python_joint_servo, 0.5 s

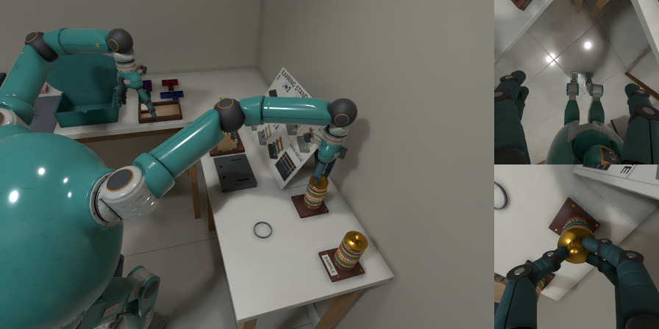R joints 129 39 95 67 81 101 108, 482 -603 146, 1 0 -100, 99 -13 1, 18, tips 0 -19 145, 12 15 146, -12 18 146. L joints 135 60 -71 107 -66 99 -9, 439 80 190, 0 0 -100, 0 -100 0, 126, tips 0 75 145, 12 -74 147, -12 -74 147. Torso joints 341. Base. Camera -178 -639 758, 67 29 -69, 45 -89 6
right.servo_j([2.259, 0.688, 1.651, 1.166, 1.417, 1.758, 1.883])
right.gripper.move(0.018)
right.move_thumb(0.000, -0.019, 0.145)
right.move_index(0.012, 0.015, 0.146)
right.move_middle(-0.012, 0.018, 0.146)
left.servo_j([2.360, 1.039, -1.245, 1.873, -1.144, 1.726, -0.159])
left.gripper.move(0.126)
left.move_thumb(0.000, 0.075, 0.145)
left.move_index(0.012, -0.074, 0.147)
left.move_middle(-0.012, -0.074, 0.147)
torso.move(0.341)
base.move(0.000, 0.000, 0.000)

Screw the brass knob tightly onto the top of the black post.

right.servo_j([2.253, 0.683, 1.644, 1.171, 1.425, 1.762, 2.031])
right.gripper.move(0.003)
right.move_thumb(0.000, -0.002, 0.138)
right.move_index(0.012, 0.006, 0.142)
right.move_middle(-0.012, 0.002, 0.140)
left.servo_j([2.361, 1.038, -1.245, 1.872, -1.144, 1.726, -0.159])
